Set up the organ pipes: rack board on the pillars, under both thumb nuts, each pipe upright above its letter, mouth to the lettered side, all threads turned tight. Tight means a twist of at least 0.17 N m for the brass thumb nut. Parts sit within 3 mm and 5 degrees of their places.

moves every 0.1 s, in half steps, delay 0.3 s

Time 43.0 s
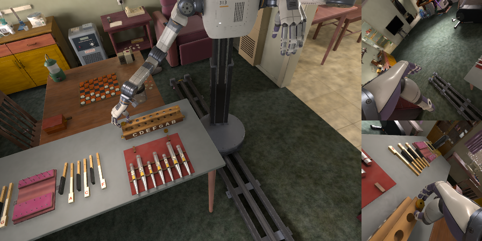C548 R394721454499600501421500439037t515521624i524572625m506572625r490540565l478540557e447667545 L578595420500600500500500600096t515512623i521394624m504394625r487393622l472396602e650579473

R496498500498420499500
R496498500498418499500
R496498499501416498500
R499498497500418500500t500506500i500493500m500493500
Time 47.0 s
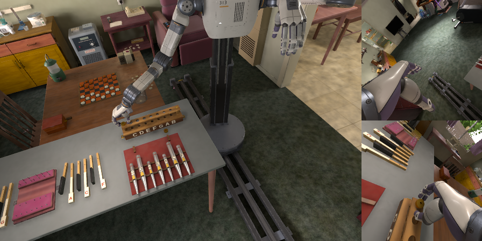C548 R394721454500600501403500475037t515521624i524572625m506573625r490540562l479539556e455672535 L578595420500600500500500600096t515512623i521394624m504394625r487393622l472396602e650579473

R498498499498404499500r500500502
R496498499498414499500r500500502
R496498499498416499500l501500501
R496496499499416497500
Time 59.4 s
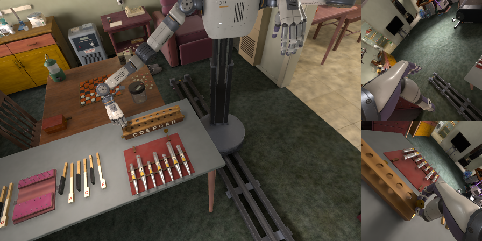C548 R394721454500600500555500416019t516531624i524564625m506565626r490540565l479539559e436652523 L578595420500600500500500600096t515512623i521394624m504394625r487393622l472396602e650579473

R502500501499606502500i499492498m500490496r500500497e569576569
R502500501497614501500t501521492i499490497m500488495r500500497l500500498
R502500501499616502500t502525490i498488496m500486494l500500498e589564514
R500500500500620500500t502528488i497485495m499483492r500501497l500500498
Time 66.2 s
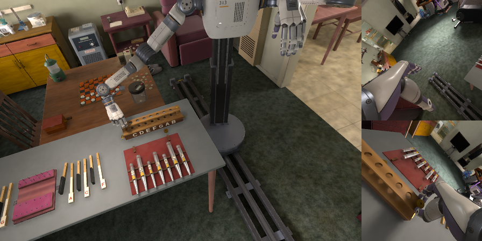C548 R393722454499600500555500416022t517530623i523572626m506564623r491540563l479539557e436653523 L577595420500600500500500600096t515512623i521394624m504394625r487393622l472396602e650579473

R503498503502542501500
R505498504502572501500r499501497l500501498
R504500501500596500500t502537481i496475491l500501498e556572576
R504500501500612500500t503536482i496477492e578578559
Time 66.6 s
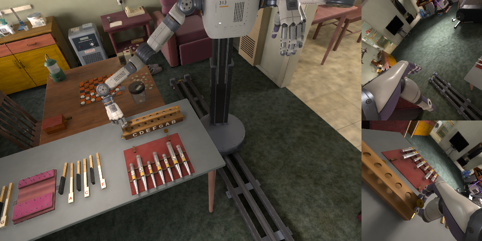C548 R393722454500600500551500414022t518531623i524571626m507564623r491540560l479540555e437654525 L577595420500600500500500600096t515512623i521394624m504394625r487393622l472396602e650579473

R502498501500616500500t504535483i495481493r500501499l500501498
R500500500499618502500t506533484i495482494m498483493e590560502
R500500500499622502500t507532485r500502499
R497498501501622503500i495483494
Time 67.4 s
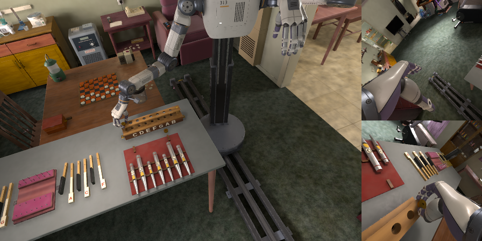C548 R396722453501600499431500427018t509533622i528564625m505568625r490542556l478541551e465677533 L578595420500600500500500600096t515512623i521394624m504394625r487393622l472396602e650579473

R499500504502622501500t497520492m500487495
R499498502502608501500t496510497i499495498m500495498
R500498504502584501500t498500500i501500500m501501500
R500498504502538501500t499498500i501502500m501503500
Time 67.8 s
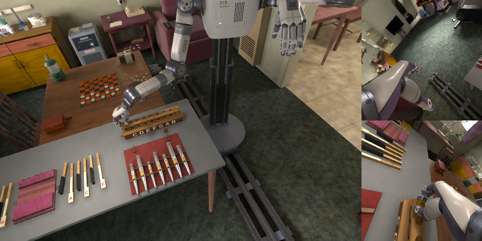C548 R394722453500600499401500513014t523534623i525563624m505564624r490543556l478542551e477675511 L577595420500600500500500600096t515512623i521394624m504394625r487393622l472396602e650579473

R500498504503488499500t499496500i500504500m500505500
R500500504501438498500t497491500i500508500m500508500r500498502l500499502
R502500505500404500500t494489501i498510501m501508501r500499504l500499503e528566591
R500500504500384500500t492489501i498506501m501503501r500497505l501498506
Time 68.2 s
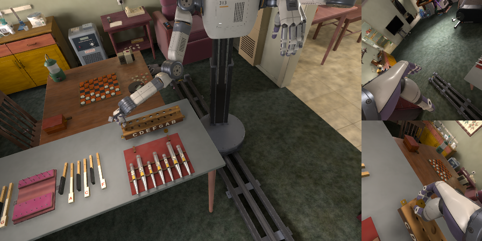C548 R394722453499600500424500565018t522532623i526564624m505566625r490543556l478541551e473664496 L577595420500600500500500600096t515512623i521394624m504394625r487393622l472396602e650579473

R499500502500378500500t495496501i498501501r500499506l500500504
R497500501497376501500m501498500l500499502
R497500501497376501500i500499500r500500504l500500502
R497500501497376501500
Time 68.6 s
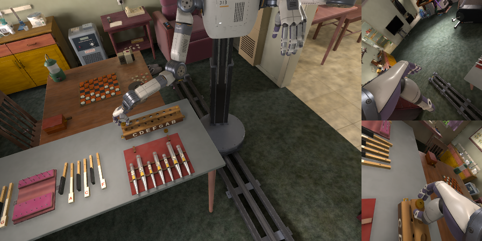C548 R394722454500600501401500515037t517522624i524573625m505574625r490541559l478540554e477674510 L578595420500600500500500600096t515512623i521394624m504394625r487393622l472396602e650579473

R497498501498374499500r500500502
R499500502498376499500l500500502
R499500502498380499500r500500501
R500500500498382499500i500497500e413438491
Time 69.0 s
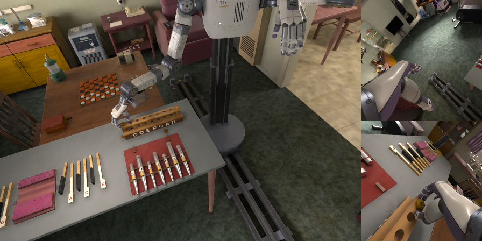C548 R394722454500600501422501437036t516521624i524572625m506572625r490540565l478540557e467677531 L578595420500600500500500600096t515512623i521394624m504394625r487393622l472396602e650579473

R501500498498382499500i500499500l501500501
R504500495496392499500t500510500i500499500m501500500
R510498497497410497500t500511500i499500500m502501500
R516498502499436497500t500511500i500499500
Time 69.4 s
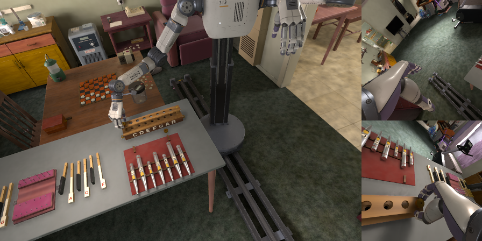C548 R393722455499600502492502400037t515521624i524573625m505573625r490540566l478540559e447667538 L577595421500600500500500600096t515512623i521394624m504394625r487393622l472396602e650579473

R520496504501466498500t500501499i500497499m502500500
R511498504500498500500t503515495i500490498m501492498r500500498l500500498
R502500501500528500500t504524491i499485497m500486496r500500497
R498504499498556499500t503524491m500488496l500500497
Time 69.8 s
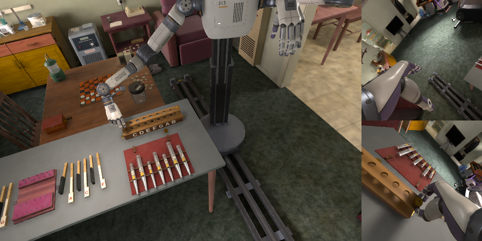C548 R392722454500600500550500413029t514528625i523573626m505570625r490540566l479539560e437654524 L576595420500600500500500600096t515512623i521394624m504394625r487393622l472396602e650579473

R499502497498586499500t504525491i499490498m499487496r500500497
R501500498499606502500t504526490m499486496r500500497l500500498e557566577
R501500498499612502500t505527489i498490497m499485495l500500498
R499502497499612502500t507529488i498489496m499482493r500501497l500501498e577560522
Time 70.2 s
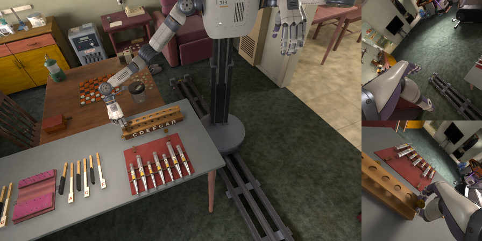C548 R394722454500600501538501407019t514532623i523564624m507567624r490540563l479540558e439658529 L578595420500600500500500600096t515512623i521394624m504394625r487393622l472396602e650579473

R496502499499614502500t510530487i498489496m499480492l500501498
R494502500499618502500
R494502500499616502500t514532486i497489497m498479492r499501498l500501498
R495502502500616500500t516533485m497478491
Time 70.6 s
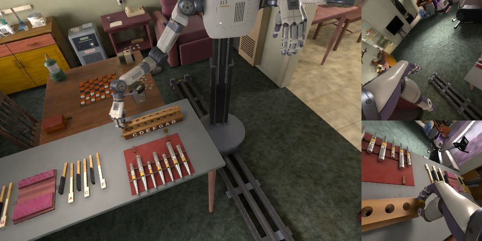C548 R395722454500600500467500406018t509533623i524563624m507568625r490540560l479540555e452670541 L578595420500600500500500600096t515512623i521394624m504394625r487393622l472396602e650579473

R494502504502618501500t518534484i497489496
R493502506503610499500t520534484m498477490r500501499
R496502505503590499500t518536482i497487495
R498500506502562501500
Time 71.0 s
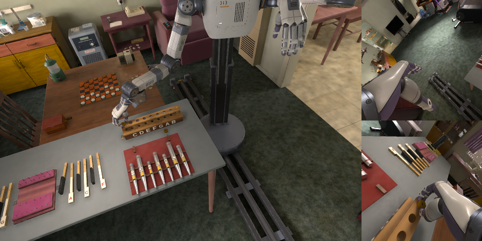C548 R395722453500600499410499456016t505534622i524561624m507568625r490542558l478541553e470678528 L578595420500600500500500600096t515512623i521394624m504394625r487393622l472396602e650579473

R499500508504534501500t519538480i496486495m498477489l500500499
Rt521538479i496486494m498476488
Rt522539478i496485494m499475488r500501499
hold
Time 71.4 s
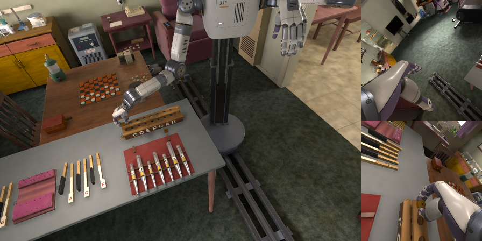C548 R394722453499600499401499515016t507534623i525561624m507567625r490542557l478541552e476675512 L578595420500600500500500600096t515512623i521394624m504394625r487393622l472396602e650579473

R497500507501504498500t518535482i496486494m498478490
Rt508516495i497493498m495489496
R497500501501502498500t497500499i499498499m496501500r500499501
Rt498498499i499501499m499504500
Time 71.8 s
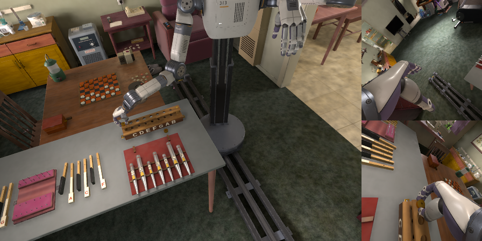C548 R394722453498600500402499520015t508534623i526561624m510567625r490543557l478541552e476674510 L578595420500600500500500600096t515512623i521394624m504394625r487393622l472396602e650579473

Rt499497499i500503499m499506500
Rt503489500i500510500m499511500r500499502l501498502
Rt507487501i499512501m500505500r500499504l501498503
Rt507491502i498507501m500501500l501498505
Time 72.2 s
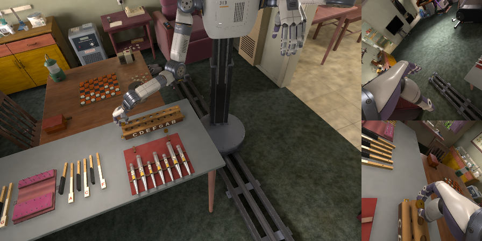C548 R394722453499600500402499521020t507531623i526564624m507567625r490542557l478541551e476674510 L578595420500600500500500600096t515512623i521394624m504394625r487393622l472396602e650579473

R501500498t505497501i498501501l500499504
R501490498t502501501r500500502l500499503
R500476500r500500502l500500502
R502456501l501500502
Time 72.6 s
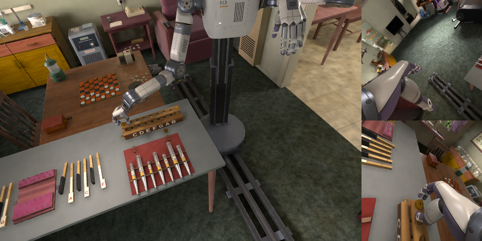C548 R394721454499600500402499521040t513519623i525575625m506575625r490541560l479539555e476674510 L578595421500600500500500600096t515512623i521394624m504394625r487393622l472396602e650579473

R502438501r500500502
R500440500r500500502l500500502
R500454500r500500502
R500476500
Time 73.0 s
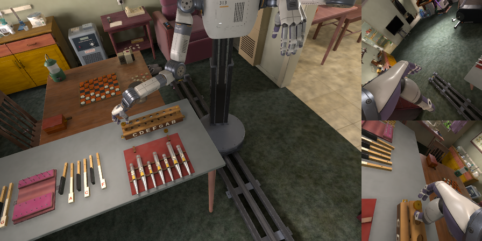C548 R394717454499600500402499521038t514520624i524573625m506573625r490541563l478539558e476674510 L578595420500600500500500600096t515512623i521394624m504394625r487393622l472396602e650579473

Rr500499501
Rr500499501
hold
hold
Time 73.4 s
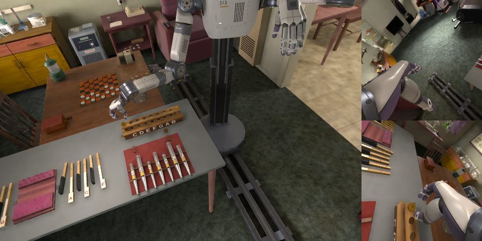C548 R394708454499600500402499521038t514520624i524573625m506573625r490541565l478539560e476673508 L578595420500600500500500600096t515512623i521394624m504394625r487393622l472396602e650579473

B501500499
B504501497
B509504493
B515506488
B521508483
B527510479
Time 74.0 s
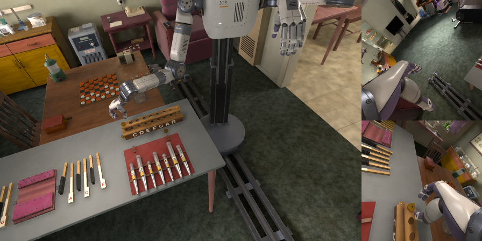C548 R394707454500600500402500522038t514520624i524573625m506573625r490540566l478539560e476673508 L577595420500600500500500600096t515512623i521394624m504394625r487393622l472396602e650579472

B532512476
B537515472
B541519468
R501500498 B546522464
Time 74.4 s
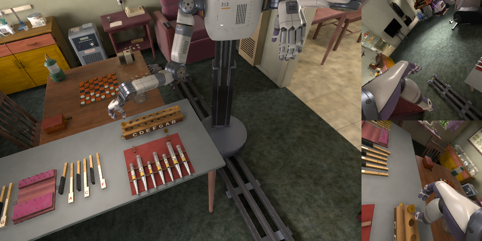C548 R393707454500600500403500525038t514520624i524573625m506573625r490540566l478539560e477673504 L575595413500600500504500600096t515512623i521394624m504394625r487393622l472396602e649579460

B551524461
B554528458
B556532455
B558535453
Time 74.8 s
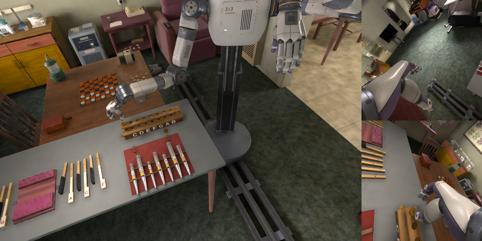C548 R390707452500600500406500534038t514520624i524573625m506573625r490540566l478539560e479673494 L567595394500600500514500599096t515512623i521394624m504394625r487393622l472396602e646579435

B559538452
B560542451
B560545450
B560548448
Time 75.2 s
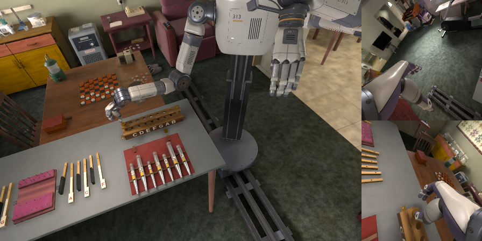C548 R389708449500600500411500546038t514520624i524573625m506573625r490540566l478539560e483673481 L558595369500600500526500597096t515512623i521394624m504394625r487393622l472396602e641579401

B558551448
B555553449
B553554450
B550554450
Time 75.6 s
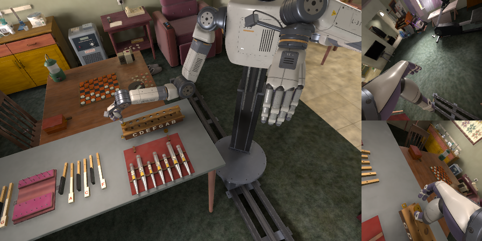C548 R393707448500600500419500558038t514520624i524573625m506573625r490540566l478539560e489673465 L547595344500600500540500592096t515512623i521394624m504394625r487393622l472396602e635579363

B547555451
B542554454
B538553456
B534550458
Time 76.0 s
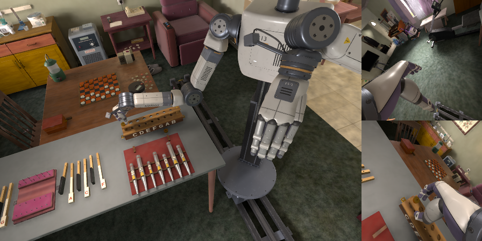C548 R400707446500600500428500570038t514520624i524573625m506573625r490540566l478539560e498673449 L538595321500600500553500585096t515512623i521394624m504394625r487393622l472396602e627579327

B531548460
B527545464
B522540468
B519536471
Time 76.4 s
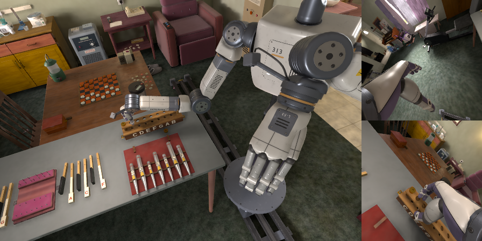C548 R410707446500600500438499578038t514520624i524573625m506573625r490540566l478539560e508673436 L531595303500600500563500577096t515512623i521394624m504394625r487393622l472396602e620579298

B516531475
B512527479
B509521483
B507516487
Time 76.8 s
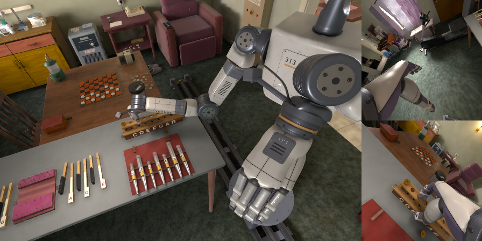C548 R420707446500600500446499584038t514520624i524573625m506573625r490540566l478539560e516673427 L526595292500600500571500571096t515512623i521394624m504394625r487393622l472396602e614579279

B505510492
hold
hold
hold
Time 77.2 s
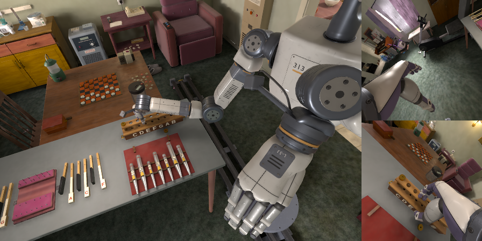C548 R426707446500600500450499587038t514520624i524573625m506573625r490540566l478539560e521673422 L524595287500600500574500567096t515512623i521394624m504394625r487393622l472396602e611579269

hold
hold
hold
hold
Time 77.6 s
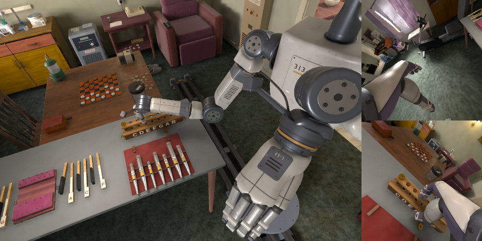C548 R426708446500600500451500587038t514520624i524573625m506573625r490540566l478539560e521673421 L523595287500600500575500567096t515512623i521394624m504394625r487393622l472396602e610579268

hold
hold
R503502503500494500500
R506506502500488500500
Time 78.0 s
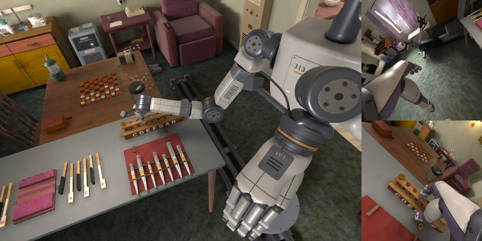C548 R426708446500600500451499587038t514520624i524573625m506573625r490540566l478539560e521673421 L523595287500600500575500567096t515512623i521394624m504394625r487393622l472396602e610579268

R512512503500478500500
R517518505500470500500
R520520508500462500500
R520522508500460500500
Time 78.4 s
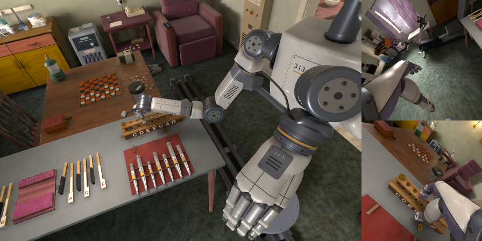C548 R426708446500600500448500585038t514520624i524573625m506573625r490540566l478539560e522674422 L523595287500600500575500567096t515512623i521394624m504394625r487393622l472396602e610579268

R520522508500458500500
R521522506500458500500
R520522508500458500500
R520522508500458500500
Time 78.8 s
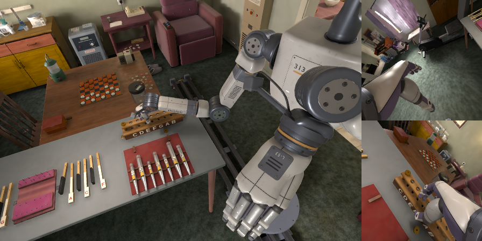C548 R430712448500600501429500570038t514520624i524573625m506573625r490540566l478539560e530678428 L523595287500600500575500567096t515512623i521394624m504394625r487393622l472396602e610579268

R520522508498460499500
R520522508498460499500
R520522508499458502500
R520522508499458502500
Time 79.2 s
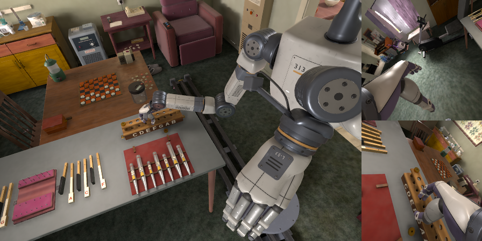C548 R434716449500600501412499547038t514520624i524573625m506573625r490540566l478539560e538681436 L523595287500600500575500567096t515512623i521394624m504394625r487393622l472396602e610579268

R521522506500460500500
R523522507498460499500
R523522507498458499500
R520522508500458500500
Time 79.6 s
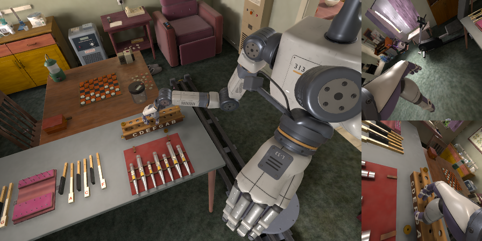C548 R438721450499600501402499520038t514520624i524573625m506573625r490540566l478539560e545681447 L523595287500600500575500567096t515512623i521394624m504394625r487393622l472396602e610579268

R520522508500458500500
R520522508498460499500
R520520508498460499500
R520522508500460500500
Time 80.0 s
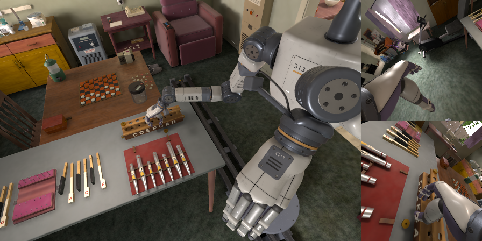C548 R443725452500600500400500491038t514520624i524573625m506573625r490540566l478539560e549678458 L523595287500600500575500567096t515512623i521394624m504394625r487393622l472396602e610579268

R521522506500458500500
R520522508500458500500
R520522508498458499500
R520522508498460499500
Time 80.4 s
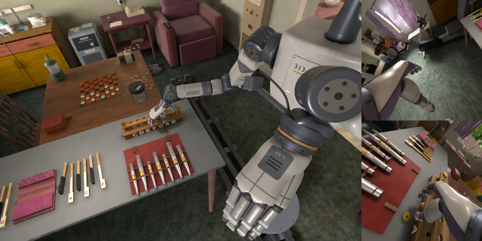C548 R447729453500600500407500464038t514520624i524573625m506573625r490540566l478539560e550674468 L523595287500600500575500567096t515512623i521394624m504394625r487393622l472396602e610579268

R519520506500460500500
R517518505500464500500
R516516504500472500500
R509510504500482500500
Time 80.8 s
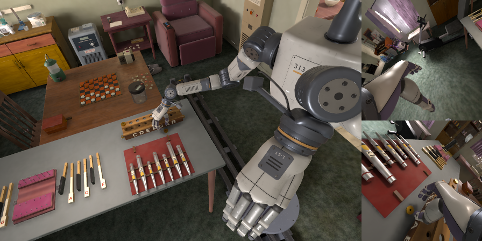C548 R450733455500600500419500442038t514520624i524573625m506573625r490540566l478539560e548670475 L523595287500600500575500567096t515512623i521394624m504394625r487393622l472396602e610579268

R506506502500490500500
hold
hold
hold
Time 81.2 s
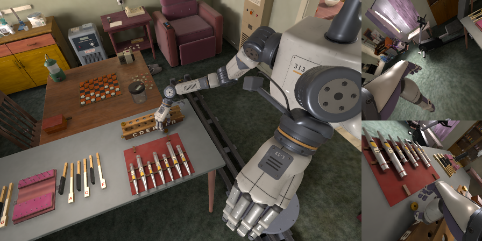C548 R454737456500600500435500424038t514520624i524573625m506573625r490540566l478539560e546668476 L523595287500600500575500567096t515512623i521394624m504394625r487393622l472396602e610579268

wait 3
R500508500
R499518497
R499532497
R499538497t501506500i500494500m500494500
R498536499t501504500i500498500m500498500
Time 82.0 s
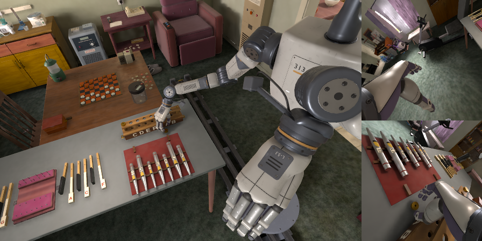C548 R454738456500600500436500423038t514520624i524573625m506573625r490540566l478539560e545668476 L523595287500600500575500567096t515512623i521394624m504394625r487393622l472396602e610579268

R498526499t502519496i499491498m500492498r500500498l501501498
R498514499500500500500t500504500i500495500m500495500r499500500l501500500
Rt500499500r500500501
Rt500504499i500499500m500498500r500500501
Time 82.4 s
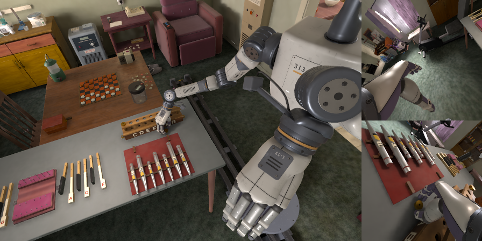C548 R454744456500600500436500423031t515524624i524569625m506570625r490540566l478539560e543670473 L523595287500600500575500567096t515512623i521394624m504394625r487393622l472396602e610579268

Rt502524492i498492497m499492496r500501498l500501498
Rt505539482i497484494m499485493r500500497l501500497
Rt505539480i497481493m499482491r500500497
Rt504538480i497479492m500479490r500500497l501500497
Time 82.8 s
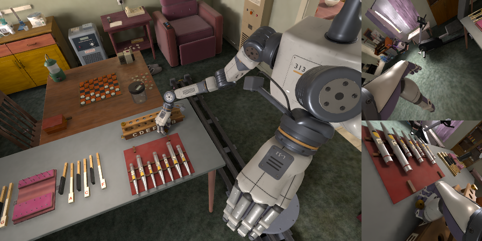C548 R454746455500600500436500423023t515528624i524565625m506566625r490540566l479539560e543670472 L523595287500600500575500567096t515512623i521394624m504394625r487393622l472396602e610579268

R499498502r500500497
R499486502r500500497l500500498
R499468502r500500497l500500498
R500438500t503536482i498480493m498480491l500500498
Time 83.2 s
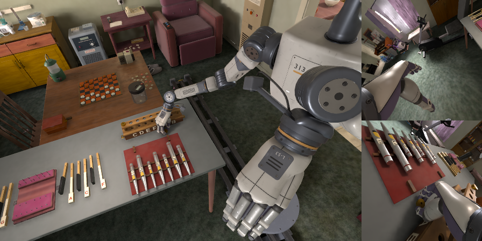C548 R454746455500600500436500423017t516534623i523566625m505566624r490540563l479539557e543670472 L523595287500600500575500567096t515512623i521394624m504394625r487393622l472396602e610579268

R500410500t503534483i499481493m498481492r500501497l500501498
R500390500t503533484i499482494l500501498
R503386503t503532485i498483494m500482493
R516400524498494499500t503530486i497484495m500484493r499501499l500501499
